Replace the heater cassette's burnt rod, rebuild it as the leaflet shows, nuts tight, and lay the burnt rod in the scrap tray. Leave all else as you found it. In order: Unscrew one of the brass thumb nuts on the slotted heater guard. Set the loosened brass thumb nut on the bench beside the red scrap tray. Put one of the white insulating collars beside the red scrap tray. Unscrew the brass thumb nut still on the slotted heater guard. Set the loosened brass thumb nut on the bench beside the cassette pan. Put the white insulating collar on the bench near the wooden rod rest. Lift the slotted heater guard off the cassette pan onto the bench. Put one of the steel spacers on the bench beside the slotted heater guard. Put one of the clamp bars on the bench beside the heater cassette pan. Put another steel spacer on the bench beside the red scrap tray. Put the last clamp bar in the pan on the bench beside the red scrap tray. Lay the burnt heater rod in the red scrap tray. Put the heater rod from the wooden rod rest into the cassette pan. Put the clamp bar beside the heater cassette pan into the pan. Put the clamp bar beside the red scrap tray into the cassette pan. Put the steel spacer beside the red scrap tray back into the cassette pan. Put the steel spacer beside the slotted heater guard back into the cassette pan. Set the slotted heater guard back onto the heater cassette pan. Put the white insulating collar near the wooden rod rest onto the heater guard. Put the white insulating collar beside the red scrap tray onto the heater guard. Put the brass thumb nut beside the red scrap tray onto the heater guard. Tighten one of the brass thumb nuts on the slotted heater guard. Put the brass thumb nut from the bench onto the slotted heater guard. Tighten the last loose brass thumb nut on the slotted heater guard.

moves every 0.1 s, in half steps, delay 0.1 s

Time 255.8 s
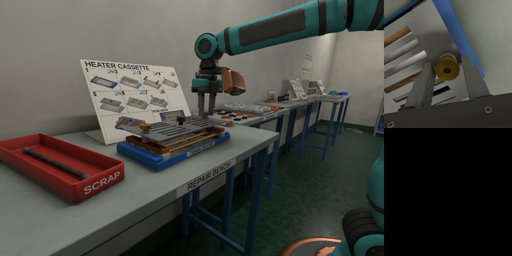C514 R513534429500600500580500560036

hold
hold
R502496498500522500464
R502496498500548500500
R502498498500584500500
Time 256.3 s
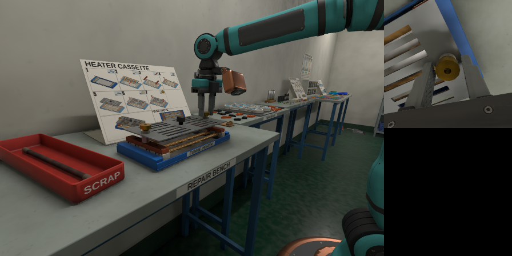C514 R513534429500600500580500560036

R504498499500614500500
R504498499502632500500
R504498499502640500500
R504498499502642500500
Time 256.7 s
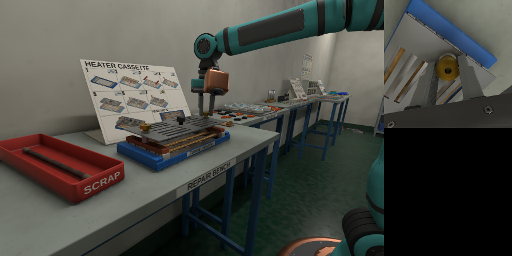C514 R513534429501600500600499509027

R504498499502642500500
R504498499502642500500
R504498499502642500500
R504498499502642500500
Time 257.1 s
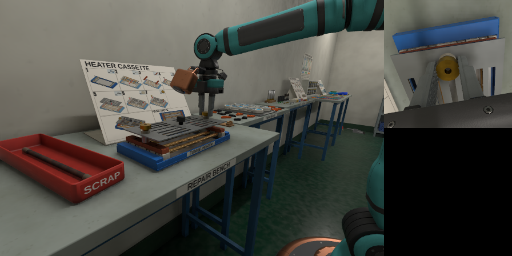C514 R513534429500600500576499435027

R504498499502642500500
R504498499502642500500
R504498499500642500500
R504498499500642500500
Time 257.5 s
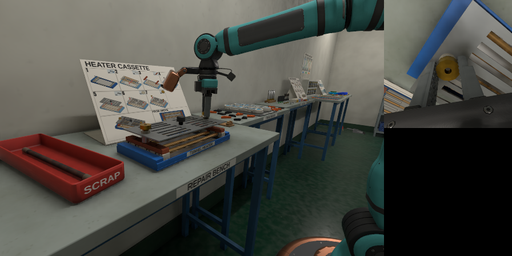C514 R513534429500600499506499400027

R504498499500642498500
R504498499500642498500
R504498499500642498500
R504498499500642498500
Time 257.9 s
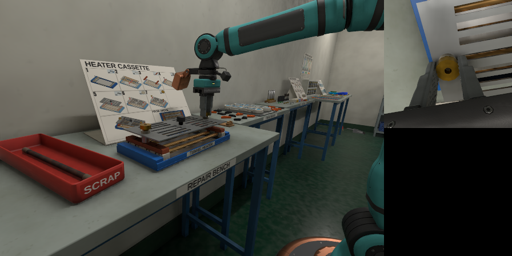C514 R513534429500600499432499426027

R504498499500642498500
R504498499500642498500
R504498499500642498500
R504498499500642498500
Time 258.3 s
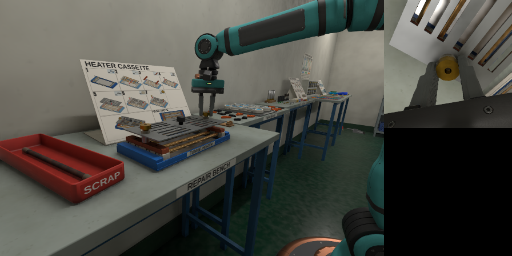C514 R513534429499600500400499498027

R502498498500642498500
R502498498500642500500
R502498498500642500500
R502498498500642500500
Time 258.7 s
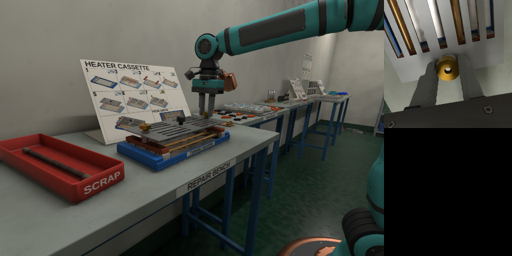C514 R513535429499600500429499570027

R502498498500642500500
R502498498500616500500
R502498498500572500500
hold
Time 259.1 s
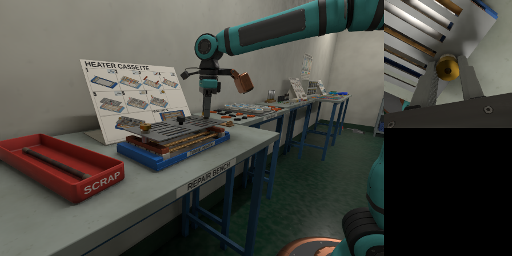C514 R513535429500600501499499600027

hold
hold
hold
R502498498500478500510
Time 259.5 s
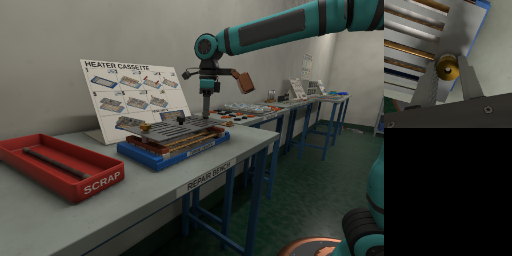C514 R513535429500600501512499599027

R502498498500452500509
R502498498500416500500
R504496501500388500500
R502496500500368500500
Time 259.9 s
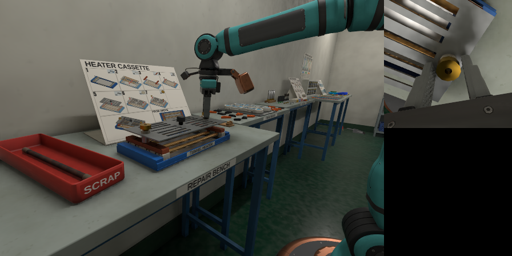C514 R513535429500600500491500600036

R502496498500360500500
R502498498500358500500
R502498498500358500500
R502498498500358500500
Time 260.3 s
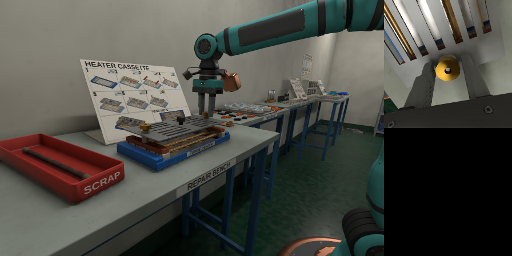C514 R513535429500600500425500566036

R502498498500358500500
R504496499500358502500
R504496499500358502500
R504496499500358502500
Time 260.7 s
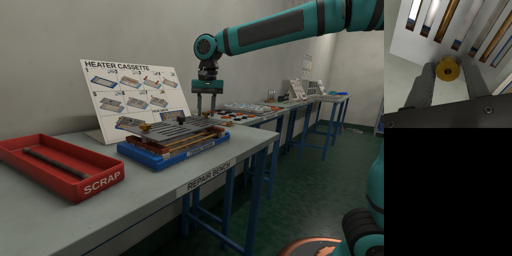C514 R513535429501600500400500492036

R502498498500358502500
R502498500500358502500
R502498500500358502500
R502498500500358500500
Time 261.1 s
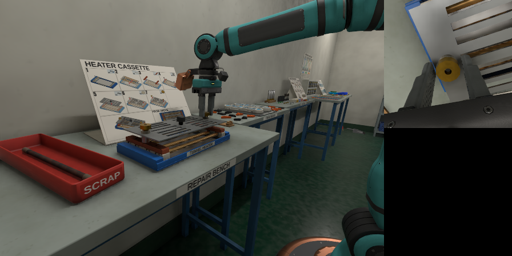C514 R513535429500600500436500423036

R502496498500358500500
R502496498500358500500
R502496498498358500500
R504498499498358500500
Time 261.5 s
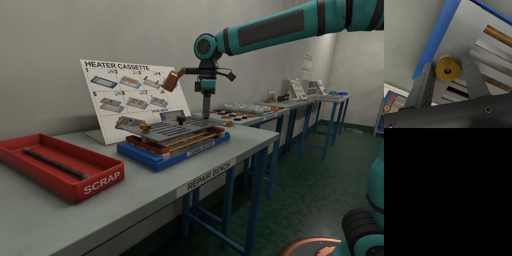C514 R513535429501600500511500401036

R502498500498358500500
R502498500498358500500
R502498500500358500500
R502498498500358500500
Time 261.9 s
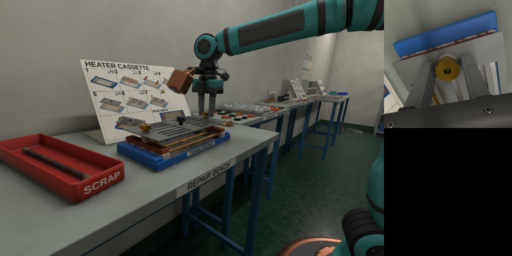C514 R513535429501600500579500439036

R502498498500358500500
R502496498498358500500
R502498500498358500500
R502498500500386500500
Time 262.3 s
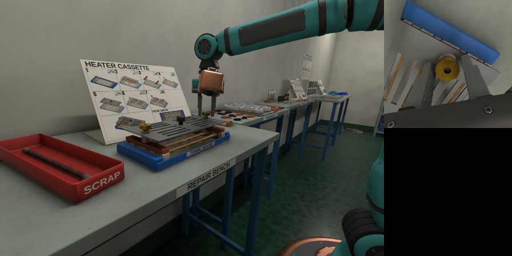C514 R513535429500600501599500515036

R502498498500430500500
hold
hold
hold
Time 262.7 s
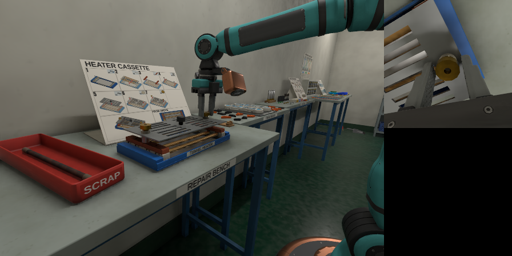C514 R513535429500600500579500561036

hold
R502496500500522500464
R502498500500548500500
R502498500500584500500
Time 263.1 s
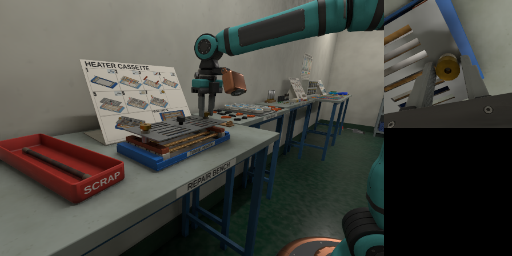C514 R513535429500600500580500560028

R502498500500612500500
R504498501500632500500
R504498501500640500500
R504498501500642500500
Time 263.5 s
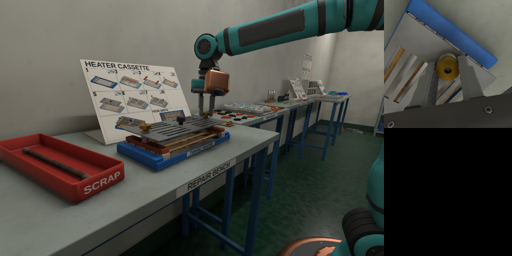C514 R513535429500600500600500509027

R504498501500644500500
R504498499500644500500
R504498499500644498500
R504498499500642498500
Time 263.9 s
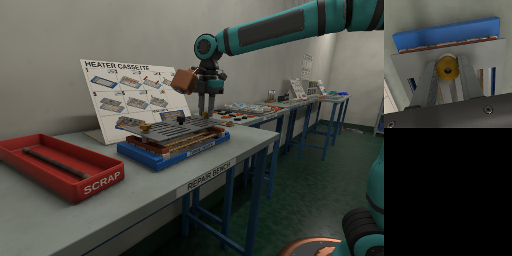C514 R513535429500600500576500435027

R504498499500642500500
R504498499500642500500
R504498499500644500500
R504498499500644500500
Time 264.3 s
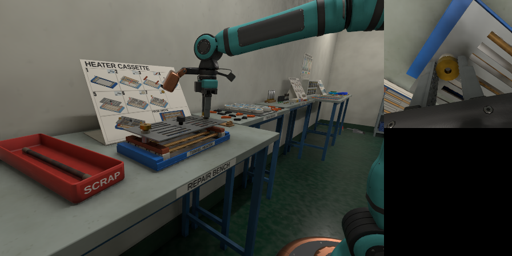C514 R513535429500600500506500400027

R504498499500644500500
R504498499500642500500
R504498499500642500500
R504498499500644500500
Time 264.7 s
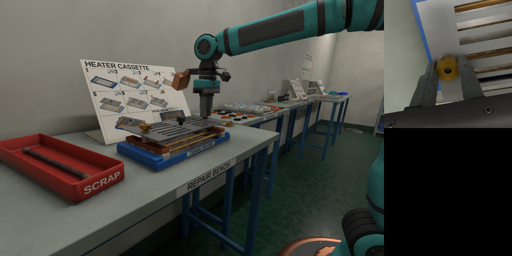C514 R513535429500600500432499426027

R504498499500644500500
R504498499500644500500
R504498499500642500500
R502498498500642500500
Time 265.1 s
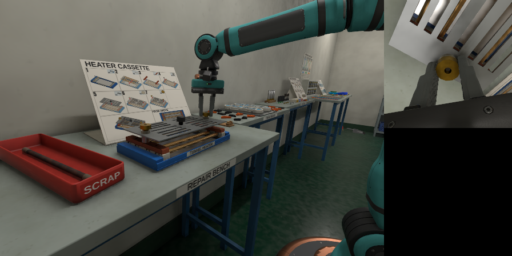C514 R513535430499600500400499498027

R502498498500642500500
R502498498500642500500
R502498498500642500500
R502498498500642500500
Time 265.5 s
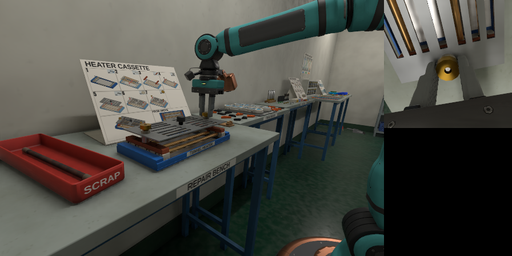C514 R513535430499600500429499570027

R502498498500642500500
R502498498500614500500
R502498498500572500500
hold
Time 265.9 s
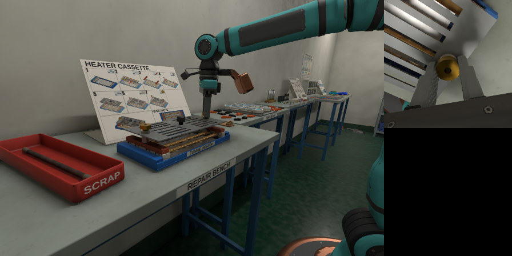C514 R513535429500600500498500600027

hold
hold
hold
R502498498500478500510
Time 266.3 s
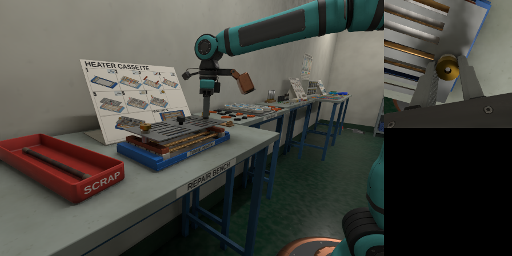C514 R513535429500600500512500599027

R502498498500452500509
R502498498500416500500
R502496500500388500500
R502496500500368500500
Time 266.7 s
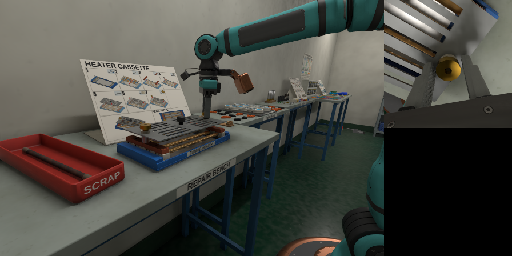C514 R513535429500600500483500599036

R502496498500360500500
R502498498500358500500
R502498498500358500500
R502498498500358500500
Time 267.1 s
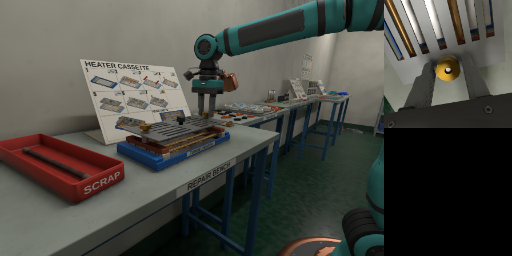C514 R513535429500600500419500558036

R502496498500358502500
R504496499500358502500
R504496499500358502500
R504498499500358502500
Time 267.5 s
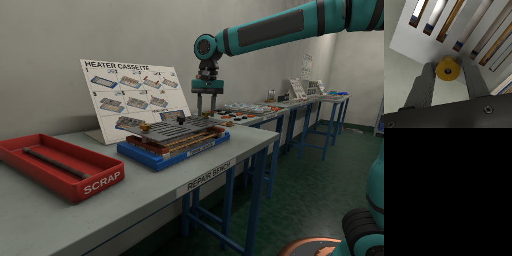C514 R513535429500600499402500482036

R502498498500358502500
R502498500500358502500
R502496500500358502500
R502496500500358502500
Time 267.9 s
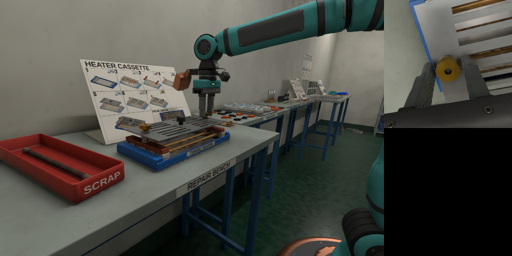C514 R513535429500600500444500417036

R502498498500358500500
R502498498500358500500
R502498498500358500500
R502498500498358500500
